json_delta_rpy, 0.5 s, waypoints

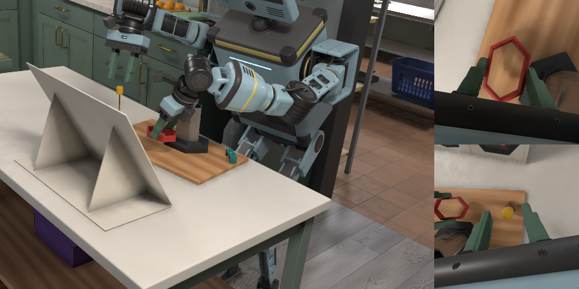R 683 -97 188, 34 11 -93, 25 -97 -2, 43. L 674 63 76, 5 -45 -89, -99 -12 0, 55. Camera 1719 972 640, -76 -52 -39, -60 79 11

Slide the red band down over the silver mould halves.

{"right": {"position": {"x": -0.2, "y": 0.0, "z": 0.1}}, "left": {"position": {"x": -51.9, "y": 5.3, "z": 94.5}, "rotation": {"roll": 0.0, "pitch": 0.1, "yaw": -5.2}, "grip": 0.40}}
